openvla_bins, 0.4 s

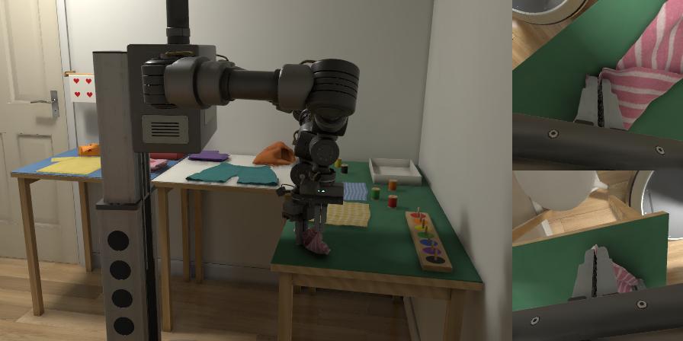R 168 149 1266, -1 97 25, -98 -6 17, 2. L 135 207 1441, 0 97 25, 85 -13 51, 3. Base. Camera 1332, 1 -97 -25

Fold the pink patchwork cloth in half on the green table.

128 128 128 128 128 128 0 131 128 130 128 127 128 13 128 128 128
